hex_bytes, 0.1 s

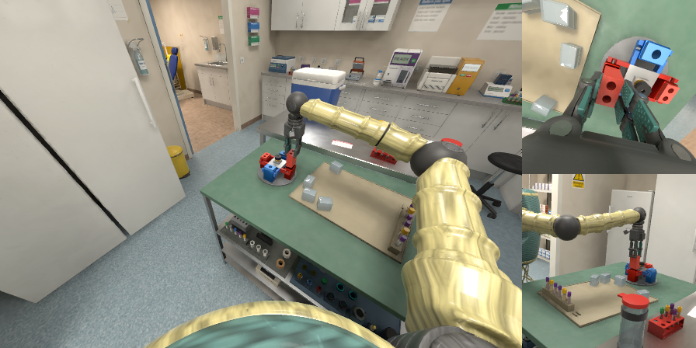R 153 460 727, 4 100 3, -83 1 56, 32. Base. Head -12 40. Camera 638, 0 64 77, 100 0 0

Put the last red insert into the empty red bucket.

8157FB82D8017AB7F4DA2800800800800800
